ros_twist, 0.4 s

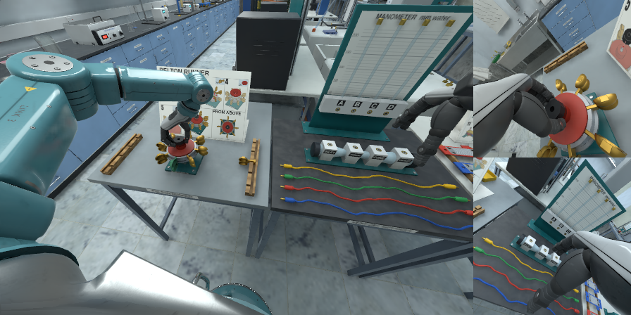R 496 -222 1148, 0 0 -100, 100 0 0, 96, tips 15 -12 123, 21 106 124, 4 106 125. L 493 378 965, 0 -1 -100, 53 -85 1, 28, tips 16 -25 124, 21 -69 125, 4 -67 124. Base. Camera 141 26 1365, 64 23 -74, 34 -94 0

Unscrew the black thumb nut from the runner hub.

right_twist: {linear: {x: 0.000, y: 0.000, z: 0.000}, angular: {x: 0.00, y: 0.00, z: 0.00}}
right_gripper: {position: 0.096}
right_thumb: {thumb_x: 0.000, thumb_y: 0.000, thumb_z: 0.000}
right_index: {index_x: 0.000, index_y: 0.000, index_z: 0.000}
right_middle: {middle_x: 0.000, middle_y: 0.000, middle_z: 0.000}
left_twist: {linear: {x: 0.000, y: -0.004, z: -0.002}, angular: {x: 0.02, y: 0.01, z: 0.97}}
left_gripper: {position: 0.031}
left_thumb: {thumb_x: -0.010, thumb_y: 0.039, thumb_z: 0.009}
left_index: {index_x: 0.001, index_y: -0.029, index_z: 0.005}
left_middle: {middle_x: -0.001, middle_y: -0.010, middle_z: 0.002}
cmd_vel: {linear: {x: 0.000, y: 0.000}, angular: {z: 0.000}}
